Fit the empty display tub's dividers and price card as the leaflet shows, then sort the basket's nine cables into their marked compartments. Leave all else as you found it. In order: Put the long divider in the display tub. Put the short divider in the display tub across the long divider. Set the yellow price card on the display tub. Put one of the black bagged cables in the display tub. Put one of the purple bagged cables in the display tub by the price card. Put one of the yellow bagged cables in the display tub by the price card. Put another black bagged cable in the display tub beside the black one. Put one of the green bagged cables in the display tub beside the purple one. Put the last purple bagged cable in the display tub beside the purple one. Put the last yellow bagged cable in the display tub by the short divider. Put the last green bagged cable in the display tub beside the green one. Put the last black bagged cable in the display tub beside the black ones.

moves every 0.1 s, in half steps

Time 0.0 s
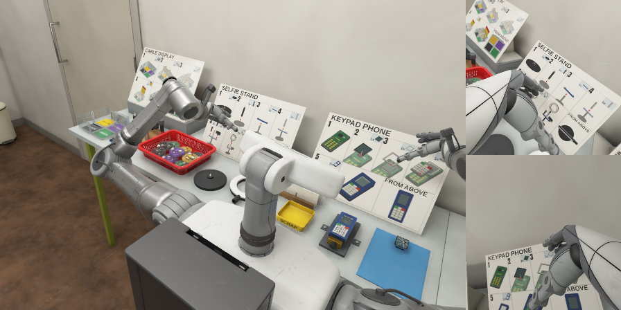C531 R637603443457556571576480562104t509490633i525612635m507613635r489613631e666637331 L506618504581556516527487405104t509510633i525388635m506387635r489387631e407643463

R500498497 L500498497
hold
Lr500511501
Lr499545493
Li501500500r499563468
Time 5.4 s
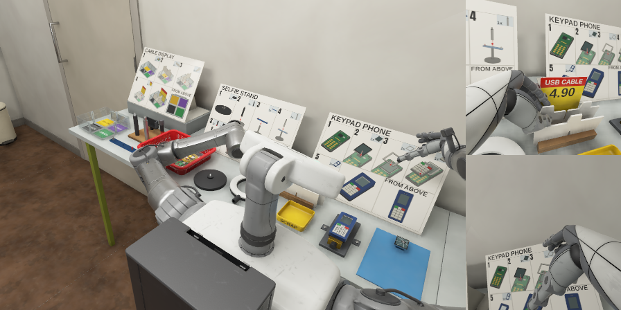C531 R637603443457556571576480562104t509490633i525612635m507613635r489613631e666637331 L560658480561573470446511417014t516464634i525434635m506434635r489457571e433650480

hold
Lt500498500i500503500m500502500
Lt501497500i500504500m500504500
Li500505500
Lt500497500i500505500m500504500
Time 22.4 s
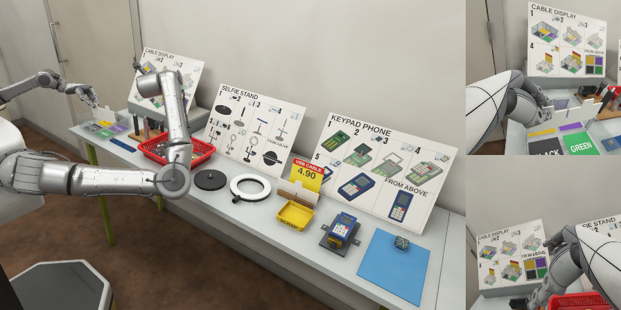C531 R436603547457556571576480562104t509490633i525612635m507613635r489613631e464637435 L340648601562572467446507416000t517456634i526442636m506442635r489457568e217648576

L501482496507502507500t501485495r500500497
L503480494507502510500t501484495r500500497
L504482496507500510500t501484494m500506497r500499497
L504482496507500510500t501484494r500499497
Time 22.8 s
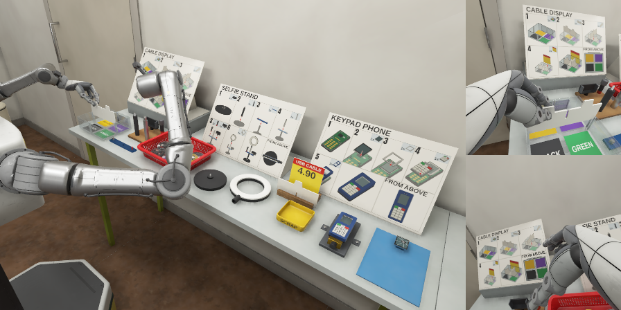C531 R436603547457556571576480562104t509490633i525612635m507613635r489613631e464637435 L341645600557577470445508417000t517456635i526442636m507442635r489456564e219643578

L504484496509500508500t501485494r500499497
L501488496507500507500t501485494
L500492497t501485494r500499498
Lt501485494
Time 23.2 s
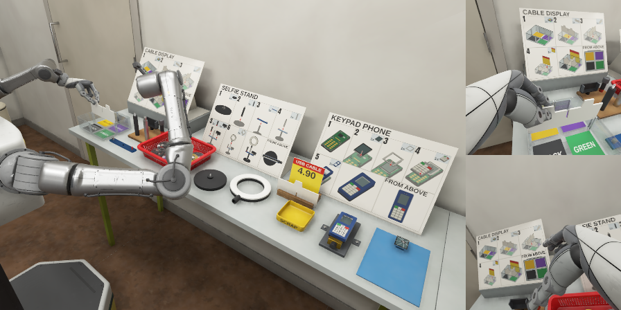C531 R436603546457556571576480562104t509490633i525612635m507613635r489613631e464637435 L342644600553580473445509417000t517456634i526442636m507442635r489455561e221639580

Lt501485495r500498499
Lt501485495
Lt501485495
L500506497t501485494
L500514497t501485494
L499518499t501485494
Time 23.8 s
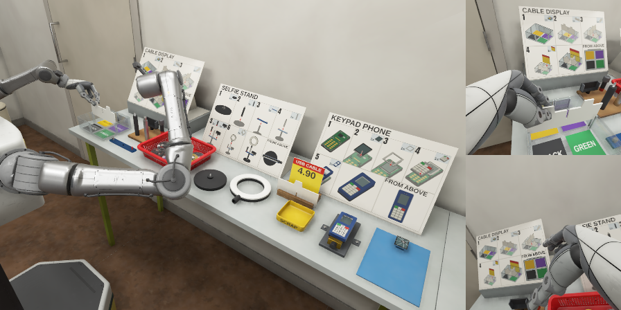C531 R436603546457556571576480562104t509490633i525612635m507613635r489613631e464637435 L342646600553580473445509417000t517456634i526442636m507442635r489453560e221640579

L499518499t500485495
L499518499t500485495
L499516499t500485495
Lt500485494
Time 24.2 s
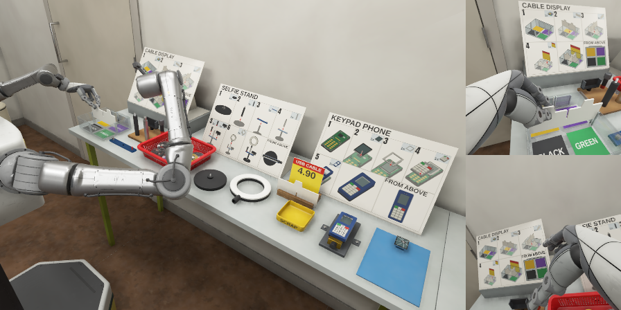C531 R436603546457556571576480562104t509490633i525612635m507613635r489613631e464637435 L342649600553580473445509417000t517456635i526442636m507442635r489453560e220642579

L499502499t500485494
Lt500485494
Lt500485495
L499500499t500485495
L499508499t500485495
L499518499t500485494
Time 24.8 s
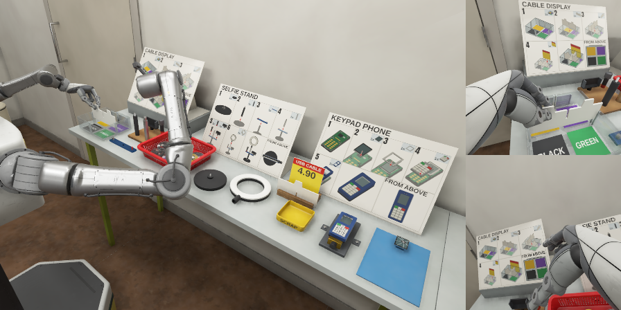C531 R436603546457556571576480562104t509490633i525612635m507613635r489613631e464637435 L342650600553580473445509417000t517456635i526442636m507442635r489453560e220642578

L499526499t500484494
L500530497t500484494
L500528497t500484494
L499522499t500484494
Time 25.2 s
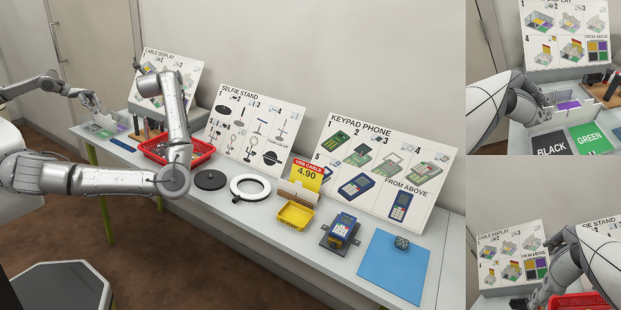C531 R436603546457556571576480562104t509490633i525612635m507613635r489613631e464637435 L342656600553580473445509417000t517457634i526442636m507442635r489453560e219645577

L499514499t500484494
Lt500484494
Lt500485495
Lt500485495
Lt500488496i498507498m499505498
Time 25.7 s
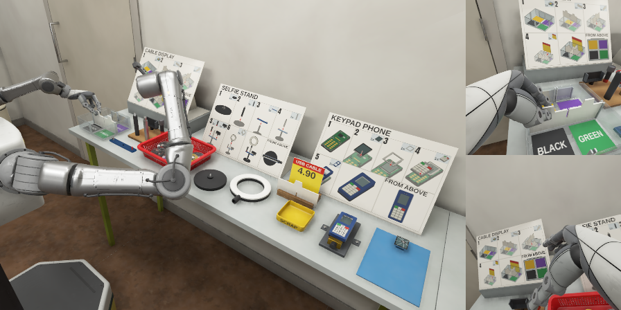C531 R436603546457556571576480562104t509490633i525612635m507613635r489613631e464637435 L341658600554580473445509417000t517456635i526442636m507442635r489453560e218646577

L500500500t500495498i499503499m500502499
Lt500500499i500499500m500499500
L500498497t500501500
L500498497i500499500m500499500
Li500499500m500499500
Lt500502500i500497500m500497500
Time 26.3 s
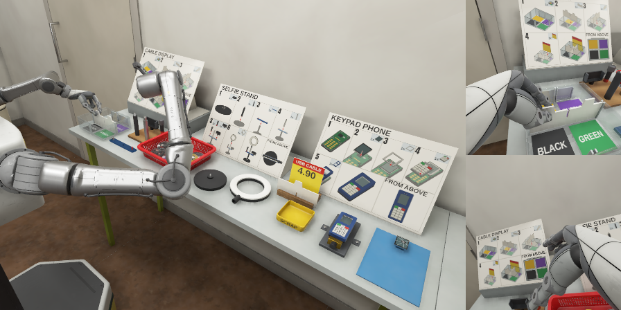C531 R436603547457556571576480562104t509490633i525612635m507613635r489613631e464637435 L342658600553580473445509417002t517459635i526441636m507441635r489453560e219646577

Lt499506499i500493500m500493500r500501503
Rr500499500 Lt499507499r500501505
Rr499481501 Lt499505500r500501506
Rr499449488 Lt500501500r500501506
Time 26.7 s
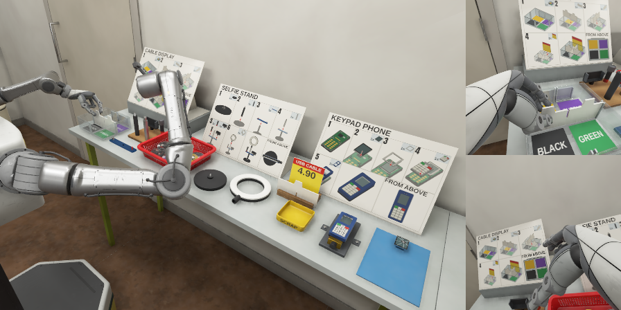C531 R436603547457556571576480562104t509490633i525612635m507613635r488607632e464637435 L342658600553580473445509417015t516465634i526434636m507434635r489454565e219646577

Ri501500500r500435456 Lr500502505
Rr501455447 Lr500502504
Rr502484460
hold
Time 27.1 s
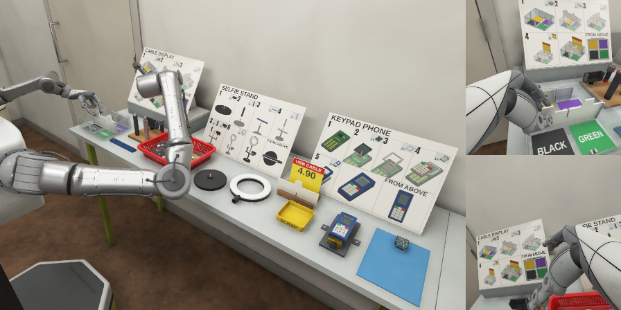C531 R436603546457556571576480562104t509490633i526612635m507613635r489543580e464637435 L342658600553580473445509417015t516465634i526434636m507434635r489457571e219646577

Rr501499493
R500500497t500503501i500498501m500499500r500501495 L499496499
R510504499496498499500t501507501i500495501m500495500 L496476499
R521510498493496496500t501509500i500491500m500492500 L496454499
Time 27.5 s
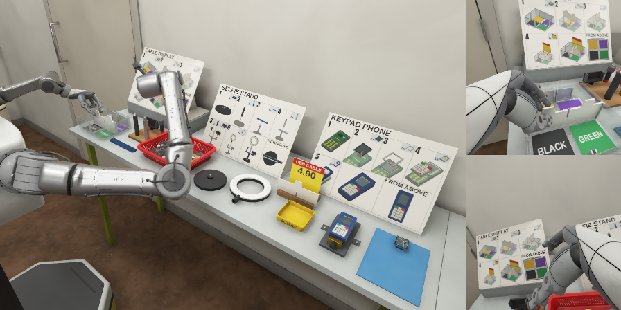C531 R436604547457557570576481562100t509493634i526609636m507611635r489543572e464637435 L341656600553580473445509417015t516465634i526434636m507434635r489457571e219645577

R531516500491494494500t502510500i500492499m500490500 L508430494501500501500
R534520500489494494500t502509500m500490500 L528416488503500503500
R535520501489496494500t502510500i500495499m500489500 L552414478501500504500
R533518501489496494500t502510500i500493500m500489500 L568424471503500506500
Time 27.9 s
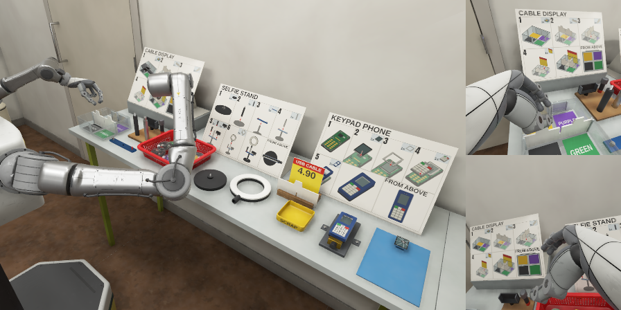C531 R443608547457564564573483567076t511506634i526599635m506598635r489544571e464637434 L347641598552581474445509417015t516465634i526434636m507434635r489457571e227638583

R533516501489494494500t502510500i500490500m500489500 L582434465504500504500
R533516501489494494500t502510500i500489500m500489500 L587444463504500504500
R533518501489496494500t502510500i500489500m500489500 L594462461503500503500
R531518500489496494500t501509500i500490500m500489500 L597476461504500501500
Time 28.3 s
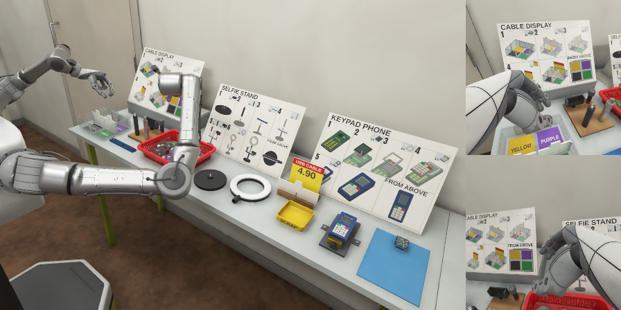C531 R450612547457571556569486571050t513519634i526586635m506583635r489544571e464637435 L365630591549584475444508417015t516465634i526434636m507434635r489457571e249631593

R530518501489494494500t501509500i500490500m500490500 L599488460504500501500
R531518503489494494500t501509500i500489500m500490500 L599494460e616494516
R531516503489496494500t501509500i500489500e500494508 L602496460501498501500e620496509
R531516503489496494500t501508500i500490500m500495500e499498518 L602496460
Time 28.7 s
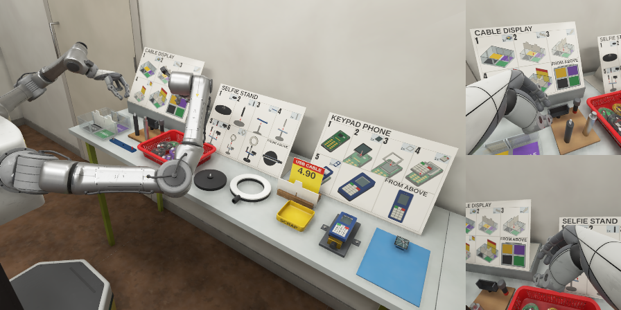C531 R457616548458576548566489575026t515530634i526572635m506571635r489544571e464635436 L386628583548585477444509417015t516465634i526434636m507434635r489457571e273629597

R530518501489496494500t500503500i500496500m500496500 L600496461503500500500
R531516503490494493500t500503500i500497500 L599496463503500500500
R530518501490494493500t500503499i500498499m500498499 L599498463
R527516501489496494500t500499500i500499500m500499500 L597496461501500501500
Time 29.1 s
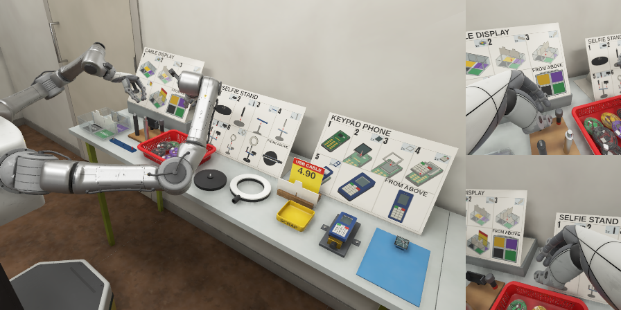C531 R463620548459581541563492578017t516534634i526567635m506567635r489544571e464635439 L404628576546586478444509418015t516465634i526434636m507434635r489457571e296625595

R516510501t500501500m500499500 L582498468
R504502501t500506499i499497500m500497499r500500498 L562498477e565500480
Rt500500501i500499500m501500500r500499500 L531498488501498499500
Rt500499500r500500501 L508498497
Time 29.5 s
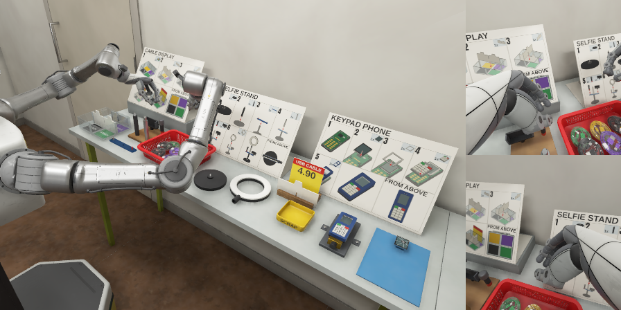C531 R467623548459583537562495578011t516538634i525564635m507565635r489543570e464634440 L421627570545587478444509418015t516465634i526434636m507434635r489457571e310622591

Rr500500501
Rt500499500i500501500m500501500
hold
hold
R496496499
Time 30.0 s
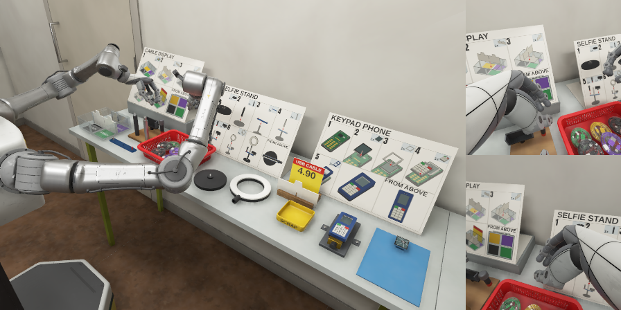C531 R467623548460583538562495578015t516535634i525566635m507567635r489543571e464634440 L421628570546586479444509417015t516465634i526434636m507434635r489457571e310622591

L496498501
hold
R496496499 L496498501
hold
hold
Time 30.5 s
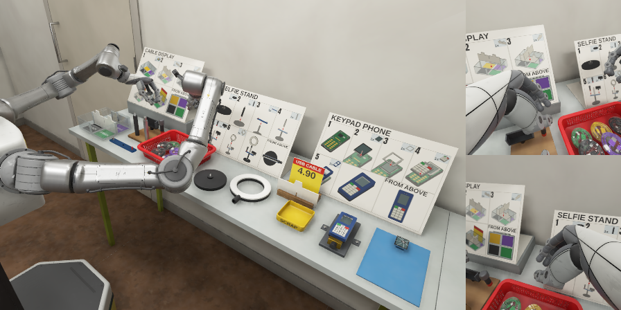C531 R466622548460583538562495578015t516535634i525566635m507567635r489543571e464634440 L421628571546586479444509417015t516465634i526434636m507434635r489457571e309623591

B500499500
B500495500
B500488500
B501480500
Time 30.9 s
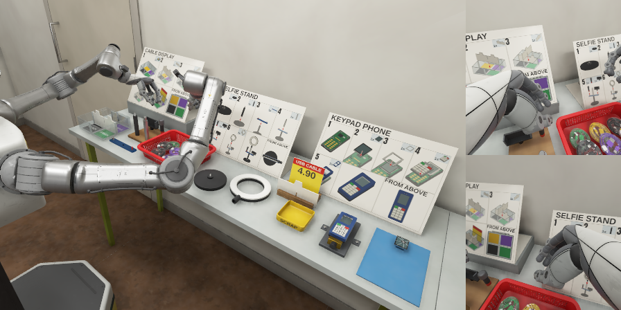C531 R468622546460584537562495578015t516535634i525566635m507567635r489543571e466634439 L423627569546586479444509417015t516465634i526434636m507434635r489457571e311623589

B501473500
B501467501
L500498497 B501460501
B501454500
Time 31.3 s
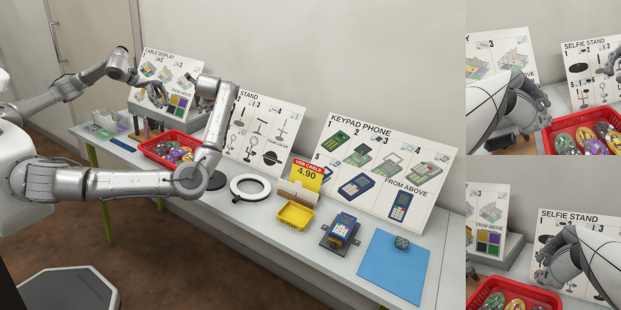C531 R480622538460584537562495579015t516535634i525566635m507567635r489543571e477634431 L435627561546586479445509417015t516465634i526434636m507434635r489457571e322623582

B501449500
B501444501
B502439501
B502435500
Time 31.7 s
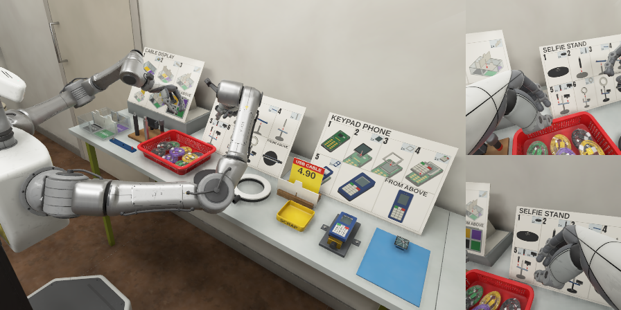C531 R499622524460584537562495579015t516535634i525566635m507567635r489543571e495634418 L454627547546586479445509417015t516465634i526434636m507434635r489457571e340622568

B502431500
B502428501
B502426501
B502425501
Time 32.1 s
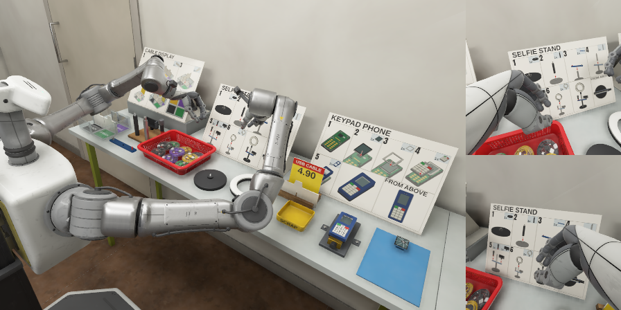C531 R524622507459583537561495579015t516535634i525566635m507567635r489543571e519634401 L478627529546586479445509417015t516465634i526434636m507434635r489457571e364622551

B502424501
B502423500
B502424500
B502425501
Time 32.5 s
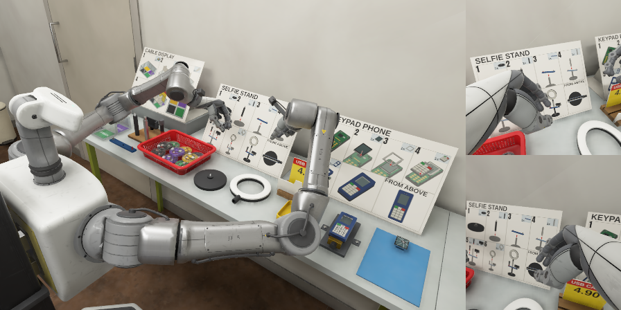C531 R549622489459583537561495579015t516535634i525566635m507567635r489543571e545634383 L504627511546587479445509417015t516465634i526434636m507434635r489457571e389622533

B502428501
B502430501
B502433500
B501436500
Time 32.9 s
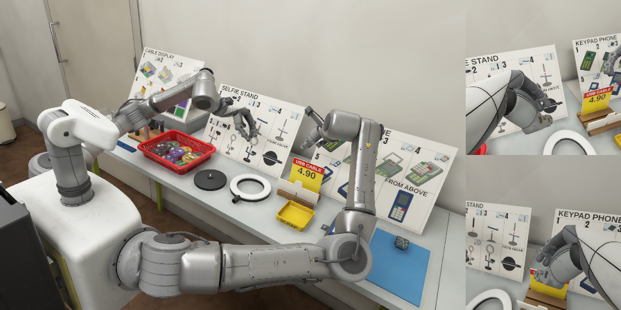C531 R572622472459583537561495579015t516535634i525566635m507567635r489543571e568634367 L527627495546586479445509417015t516465634i526434636m507434635r489457571e412622516

B501441501
B502447501
B502452500
B501457500
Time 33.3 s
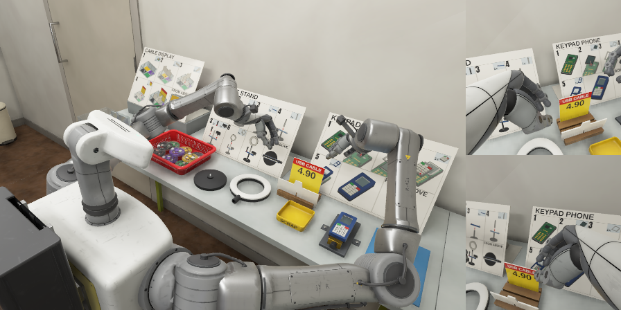C531 R590622460459583537561495579015t516535634i525566635m507567635r489543571e587634354 L544628482546586479445509417015t516465634i526434636m507434635r489457571e431623503

B501464501
B501470500
B500477500
B500485500
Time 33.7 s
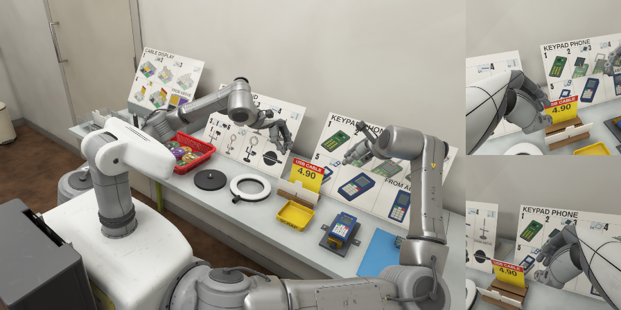C531 R599622453459583537561495579015t516535634i525566635m507567635r489543571e597634346 L554628476546587479445509417015t516465634i526434636m507434635r489457571e441623495

B500492500
hold
hold
hold
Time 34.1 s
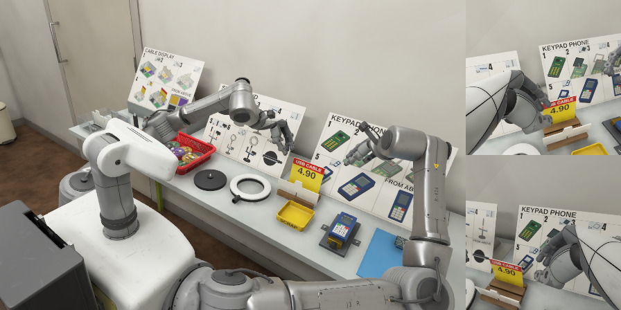C531 R600622453459583537561495579015t516535634i525566635m507567635r489543571e599634345 L554627475546586479445509417015t516465634i526434636m507434635r489457571e443623494

hold
hold
hold
hold
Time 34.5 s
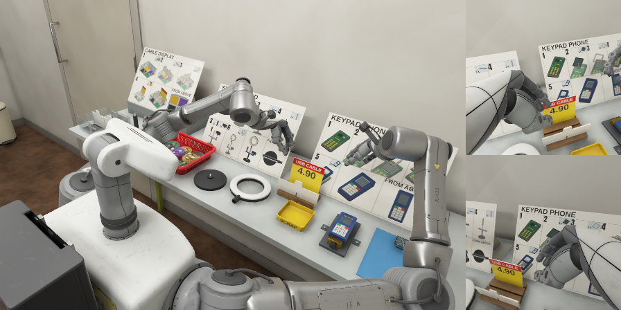C531 R600622453459583537561495579015t516535634i525566635m507567635r489543571e599634345 L554627475546586479445509417015t516465634i526434636m507434635r489457571e443622494

L504514496
L514534489
L526554483
L531564480
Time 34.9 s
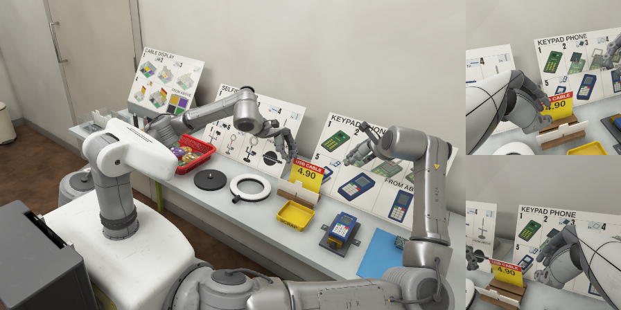C531 R600622453459583537561495579015t516535634i525566635m507567635r489543571e599634345 L558634473546586479445509417015t516465634i526434636m507434635r489457571e445626493

L534570480499502499500
L531572480
L526566483
L517558486501500499500e516542490
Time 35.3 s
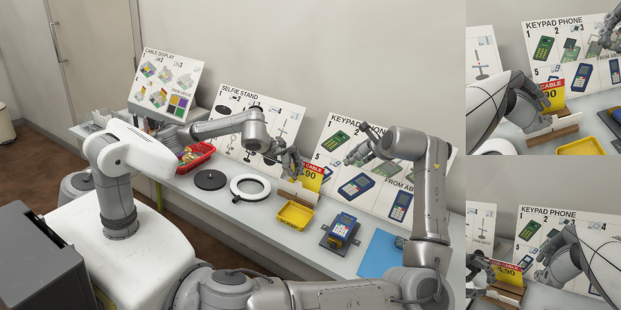C531 R600622453459583537561495579015t516535634i525566635m507567635r489543571e599634345 L565650469546586478444509417015t516465634i526434636m507434635r489457571e450633491

L511544489
L504534493
L501518496
hold
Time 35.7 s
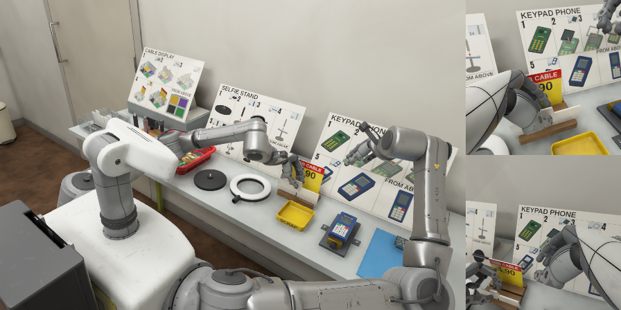C531 R600622453459583537561495579015t516535634i525566635m507567635r489543571e599634345 L567656468546586479444509417015t516465634i526434636m507434635r489457571e451638490

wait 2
Lt500498500i499505499m500503500
R499498499 Lt501496500i499507499m500504500
Lm500504500
Lt501497500i500504500m500504500
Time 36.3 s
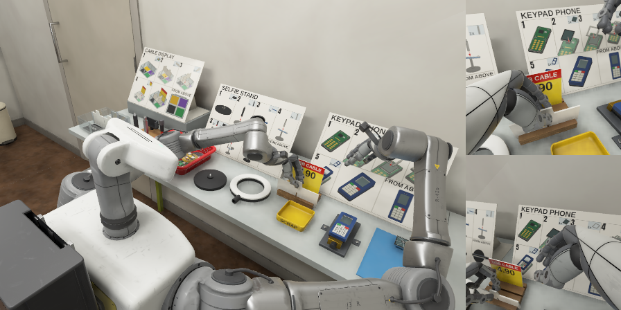C531 R600622453459583537561495579015t516535634i525566635m507567635r489543571e599634345 L567656468546586479444509417007t517461634i525440635m507437635r489457571e451638490

Lt500497500i500504500m500504500
L497494500t500497500i500504500m500504500
L497476500t500497500i500504500m500504500
L496454499500498500500t500499500i500501500m500499500
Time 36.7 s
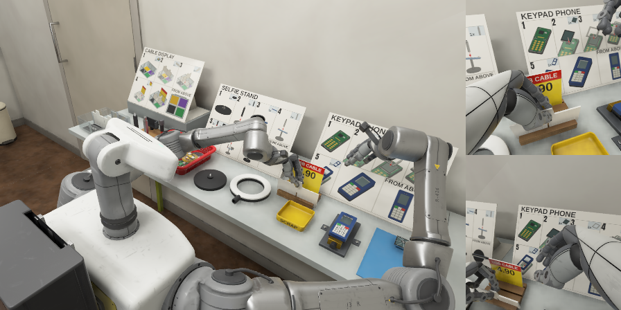C531 R600622453459583537561495579015t516535634i525566635m507567635r489543571e599634345 L567655468546586479444509417001t517460634i526443636m507442635r489457571e451637490

L490426496500488500500t501493498i499503499m500501499r500500499
L482408493500478500500t501487495i498505497m499504497r500500497
L456416501500470500500t501485494i498507497m499507496e504448499
L429440514500466500500t501487495r500500497
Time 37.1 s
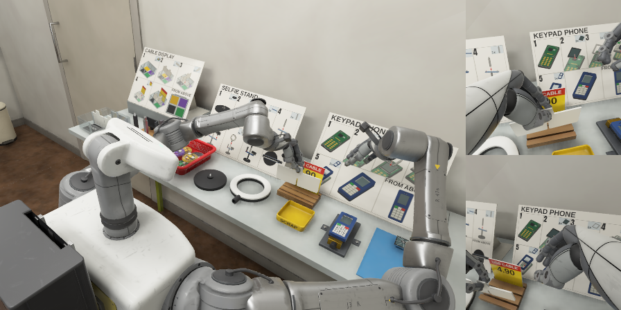C531 R601622452459583537561495579015t516535634i525566635m507567635r489543571e599634345 L563639467549586485456509411000t517457634i525443635m506442634r489457568e453626490

L412460525500462500500t501487496i498508497r500500497
L405468529501462501500t501487496m500506498r500500497
L404474528501462501500t501487495r500500497e453458515
R494500500 L407476528500462503500t501487495r500499497e445432513
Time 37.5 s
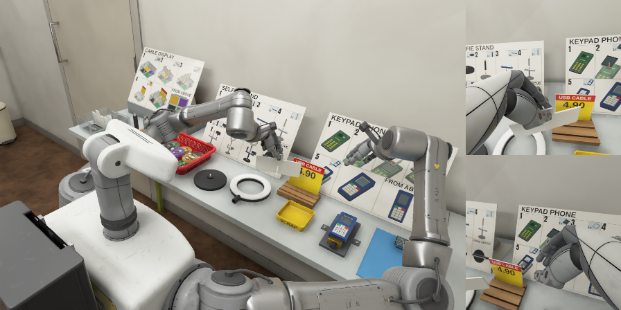C531 R600622453459583537561495579015t516535634i525566635m507567635r489543571e599634345 L545632474552585499481510402000t517457634i525443635m507443635r489457565e444619493

R484506515 L405474529500462503500t500487495r500499497e438406505
R470514532499502501500 L404472531500462503500t500487495e434400498
R456520552496502501500 L402474532500460503500t500487495r500499498e435402491
R450526561496502501500 L404476531499460501500t500487495e436406484
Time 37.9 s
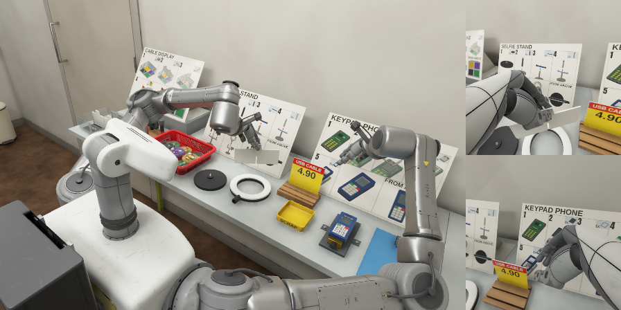C531 R595625459459584536562496579015t516535634i525566635m507567635r489543571e598635350 L526627480550585513508510401000t517458634i525443635m507443635r489455562e430600493

R447530563496500501500 L404474531499460501500t500487495r500499499e435408477
R449532562 L405474529499462504500t500487496r500498499e436414473
R456538558 L405472529499462504500t500487496e438420469
R464544552500502500500 L405472529500462503500t500487495e439426464
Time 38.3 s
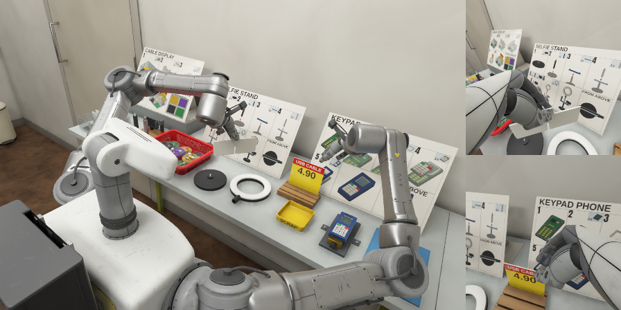C531 R586632472458584534561498579015t516535634i525566635m507567635r489543571e596637360 L507622487545586525534509407000t517458634i525443635m507443635r489453560e416582488

R473552535 L405474529499460501500t500487495e441430460
R479550518 L409476528499462501500t500487495e445438459
R484546507 L425478524499468501500t500487495e456452464
R490538501 L445484518500476503500t500487495e472468474
